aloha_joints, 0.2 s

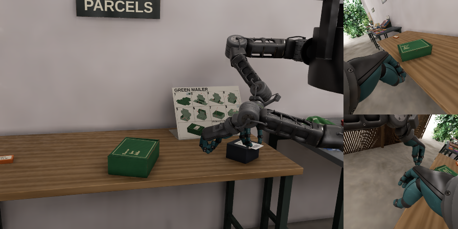R joints 94 21 -120 113 38 -44 107, 433 77 160, -13 28 -95, 94 35 -3, 45, tips 15 17 125, 23 77 125, 6 77 125, -10 41 66. L joints 33 23 -29 85 50 -58 11, 636 109 156, -4 -40 -92, -95 31 -10, 0, tips 15 -43 124, 23 -51 125, 6 -50 125, -10 -41 60. Torso joints 410. Base. Camera 1072 1235 597, -24 -94 -25, -97 24 3
[0.568, 0.405, -0.510, 1.476, 0.874, -1.016, 0.192, 0.00, 0.015, -0.043, 0.124, 0.023, -0.051, 0.125, 0.006, -0.050, 0.125, -0.010, -0.041, 0.060, 1.636, 0.367, -2.087, 1.973, 0.660, -0.769, 1.860, 0.47, 0.015, 0.017, 0.125, 0.023, 0.077, 0.125, 0.006, 0.077, 0.125, -0.010, 0.041, 0.066, 0.410, 0.000, 0.000, 0.000]

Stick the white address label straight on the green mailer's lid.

[0.568, 0.404, -0.510, 1.476, 0.874, -1.016, 0.192, 0.11, 0.014, -0.021, 0.126, 0.024, -0.074, 0.129, 0.005, -0.040, 0.108, -0.010, -0.041, 0.061, 1.636, 0.367, -2.087, 1.974, 0.660, -0.769, 1.860, 0.47, 0.015, 0.017, 0.125, 0.023, 0.077, 0.125, 0.006, 0.077, 0.125, -0.010, 0.040, 0.066, 0.410, 0.000, 0.000, 0.000]
